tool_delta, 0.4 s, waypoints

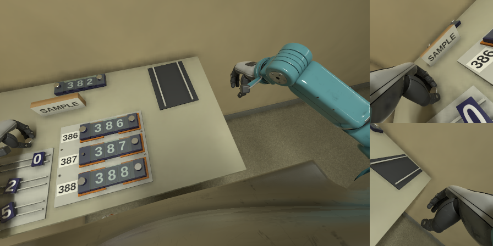R 181 459 379, 0 100 0, -26 1 97, 30, tips 15 24 124, 21 69 126, 4 69 125. L -537 539 222, -1 100 2, 25 2 -97, 16, tips 15 -32 125, 21 -63 126, 4 -64 125. Base. Camera 556, 0 88 47, 100 0 0

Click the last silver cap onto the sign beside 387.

R500500500500500502501t500501500i500500500m500501500 L500500494498500500485t501494498i499503499m500502499 B500500500
